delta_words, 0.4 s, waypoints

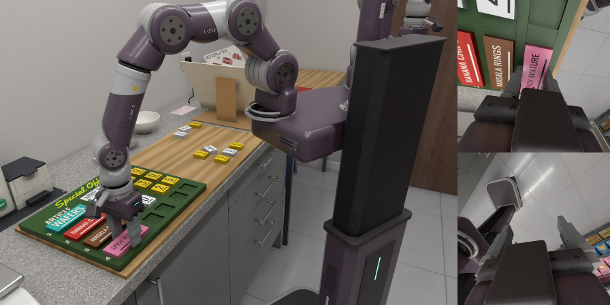R 607 269 1213, 0 100 0, 85 0 53, 94. L -251 538 652, 0 100 1, 89 0 -45, 45. Base. Camera 1493, -1 44 90, 100 2 0

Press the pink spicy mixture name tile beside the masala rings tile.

R right 0 tipaway 0 L down 2 away 1 tipaway 0 open 14
